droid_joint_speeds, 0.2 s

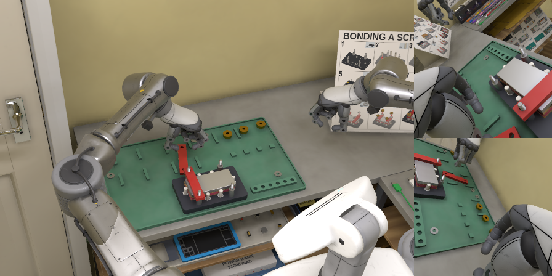R joints 94 89 -91 117 106 -43 -2, 612 -326 996, 0 0 -100, 71 71 0, 11, tips 16 31 122, 18 70 124, 7 47 80, -11 43 71. L joints 84 39 -67 73 119 -71 -54, 703 42 930, -1 -1 -100, 19 98 -1, 19, tips 16 -26 122, 17 -76 124, 7 -47 80, -11 -43 71. Torso joints 628. Base. Camera -352 408 2049, 67 -27 -69, -33 -94 5

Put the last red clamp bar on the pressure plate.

[0.01, 0.01, 0.00, 0.02, -0.02, 0.00, 0.02, 0.89, 0.000, 0.000, 0.000, 0.000, 0.000, 0.000, 0.000, 0.000, 0.000, 0.000, 0.000, 0.000, -0.06, -0.42, 0.11, -0.84, -0.05, -0.31, -0.59, 0.82, 0.000, 0.000, 0.000, 0.000, 0.000, 0.000, 0.000, 0.000, 0.000, 0.000, 0.000, 0.000, 0.000, 0.000, 0.000, 0.00]
